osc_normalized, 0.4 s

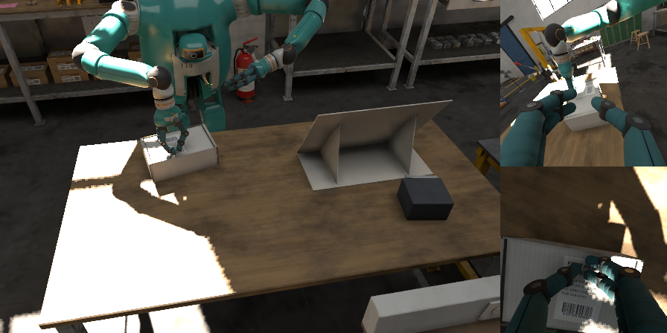R 598 -207 98, 20 3 -98, 24 -97 2, 4, tips 0 -12 145, 12 11 146, -12 7 145. L 485 25 224, 12 -96 -23, -91 -2 -42, 21, tips 0 20 145, 12 -18 146, -12 -19 147. Base. Camera 1629 -348 902, -70 27 -66, 37 93 0

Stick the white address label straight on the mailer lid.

[-0.036, -0.033, 0.194, 0.001, 0.003, -0.014, 0.01, 0.000, -0.172, -0.004, 0.000, 0.160, 0.000, 0.000, 0.228, -0.021, 0.000, 0.000, 0.000, 0.000, 0.000, 0.000, -0.05, 0.000, 0.166, 0.002, 0.000, -0.164, 0.001, 0.000, -0.164, 0.001, 0.000, 0.000, 0.000]
